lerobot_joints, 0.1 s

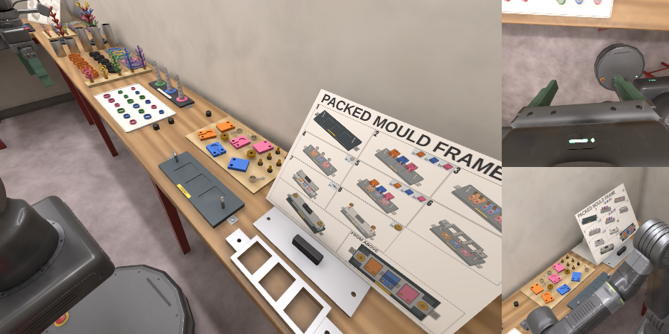R joints -64 24 89 0 67 65, 311 369 218, 0 0 -100, -1 -100 0, 110. Torso joints 437. Camera 193 -479 482, 57 44 -69, 63 -78 2
{"j1.pos": -64.1, "j2.pos": 24.0, "j3.pos": 89.2, "j4.pos": 0.0, "j5.pos": 66.9, "j6.pos": 65.0, "grip.pos": 100, "t1.pos": 436.5}

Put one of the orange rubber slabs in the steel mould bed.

{"j1.pos": -59.2, "j2.pos": 23.1, "j3.pos": 90.4, "j4.pos": -0.1, "j5.pos": 66.6, "j6.pos": 62.6, "grip.pos": 64, "t1.pos": 436.5}
